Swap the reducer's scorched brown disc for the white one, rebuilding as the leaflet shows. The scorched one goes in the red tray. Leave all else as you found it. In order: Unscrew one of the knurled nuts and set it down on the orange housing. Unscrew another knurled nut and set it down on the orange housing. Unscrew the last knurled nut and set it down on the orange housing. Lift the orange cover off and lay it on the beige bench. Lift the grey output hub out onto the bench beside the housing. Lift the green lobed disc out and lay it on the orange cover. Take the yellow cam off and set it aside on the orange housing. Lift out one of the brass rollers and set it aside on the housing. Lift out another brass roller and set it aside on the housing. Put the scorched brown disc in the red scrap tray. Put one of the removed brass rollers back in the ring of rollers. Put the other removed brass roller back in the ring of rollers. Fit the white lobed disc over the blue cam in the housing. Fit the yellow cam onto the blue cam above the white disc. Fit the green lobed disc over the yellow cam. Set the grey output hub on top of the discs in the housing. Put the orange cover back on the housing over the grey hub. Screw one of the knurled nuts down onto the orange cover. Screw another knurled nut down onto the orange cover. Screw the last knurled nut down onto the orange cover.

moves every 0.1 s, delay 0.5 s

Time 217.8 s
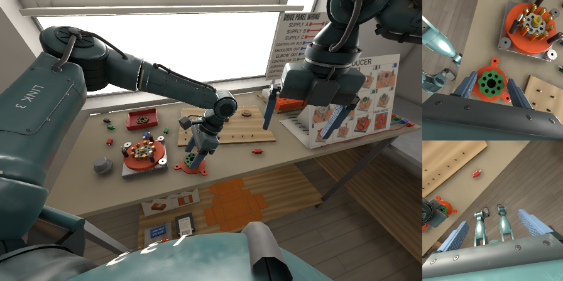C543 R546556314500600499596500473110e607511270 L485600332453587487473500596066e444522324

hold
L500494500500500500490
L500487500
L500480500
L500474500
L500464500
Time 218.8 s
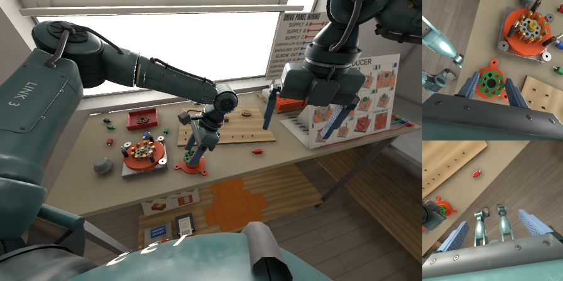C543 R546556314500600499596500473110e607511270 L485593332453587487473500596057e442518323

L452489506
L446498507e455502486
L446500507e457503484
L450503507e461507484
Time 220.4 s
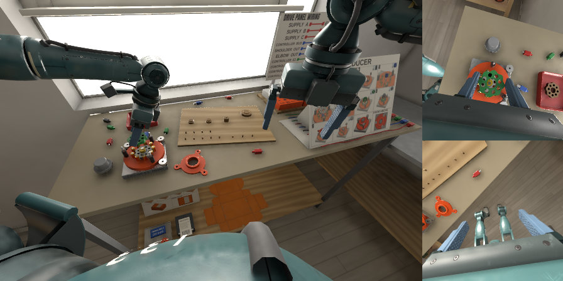C543 R546556314500600499596500473110e607511270 L442583339452587487473500596057e405518310

L500500500
hold
hold
L500501500
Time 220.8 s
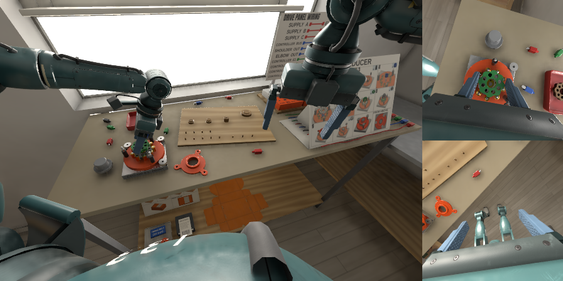C543 R546556314500600499596500473110e607511270 L442589339452587487473499596057e405520311

L501502499500499500500
L501502499
L501502500
L500502500
L500502500
L500503500
L500503500
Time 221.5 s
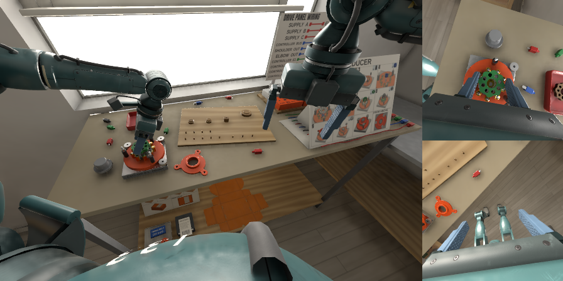C543 R546556314500600499596500473110e607511270 L442590339453587487472499596057e405520311

L500503500
L500503500
L500503500
L500503500
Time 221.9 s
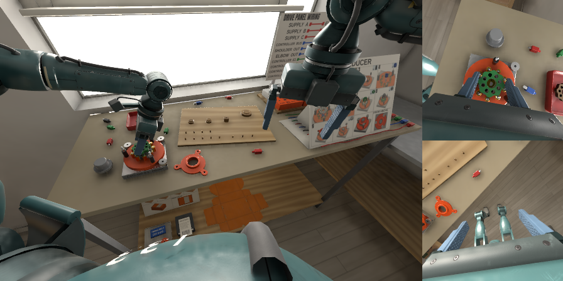C543 R546556314500600499596500473110e607511270 L443591339453587487472499596057e406521311

L500503500
L500503500
L500502500
L500501500
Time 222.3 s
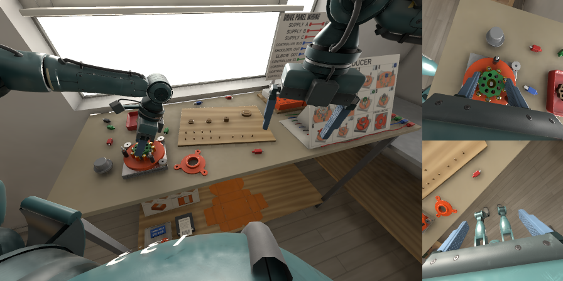C543 R546556314500600499596500473110e607511270 L443592339453587487472499596057e406521311

hold
hold
L500500500500500500510
L500500500500500500507
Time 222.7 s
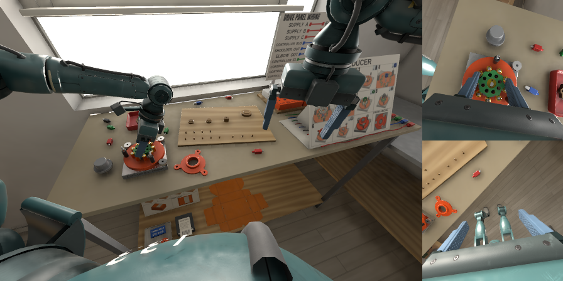C543 R546556314500600499596500473110e607511270 L443593339453587487472500596057e406522312

hold
hold
hold
hold
L500494500
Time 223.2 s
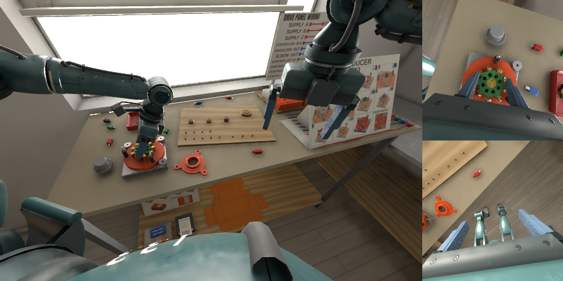C543 R546556314500600499596500473110e607511270 L443593339453587487472499596062e406522312

L500487500e499492497
L500481500e498488495
L499476499500500500484
L494471498501501498500
L487470495501501494500
L477480491503502488500
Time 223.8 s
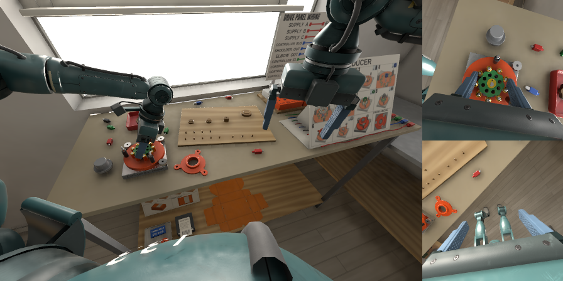C543 R546556314500600499596500473110e607511270 L443592339453587487472499596064e406520311

L469493488504503483500
L465500485505503481500
L464502485505503480500
L466505486505503480500
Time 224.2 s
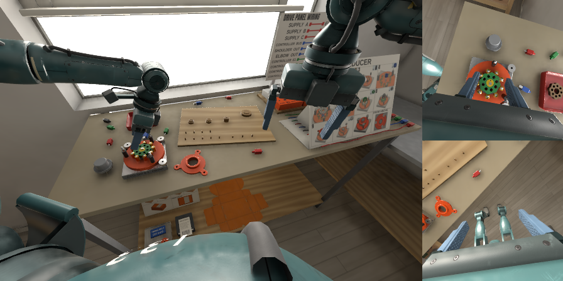C543 R546556314500600499596500473110e607511270 L441581338455588488473499596048e400517306

L471510487504503482500
L479519491502502489500
L488525495
L495525497500500500500
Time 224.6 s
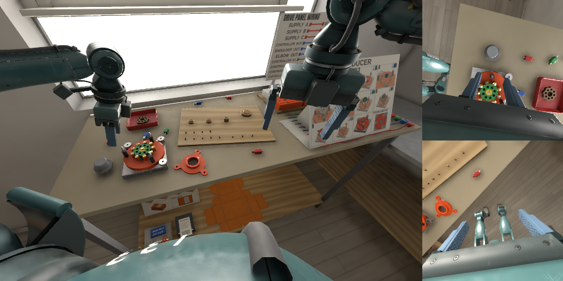C543 R546556314500600499596500473110e607511270 L427577333479598496477499597048e379531284

L498521498
L500516499
L500511500
L500506500
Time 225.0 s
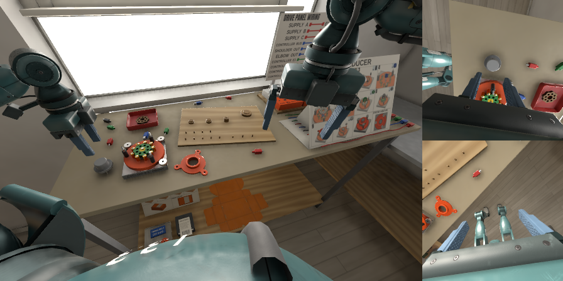C543 R546556314500600499596500473110e607511270 L416583328501600501481500598048e372546268

hold
hold
hold
hold
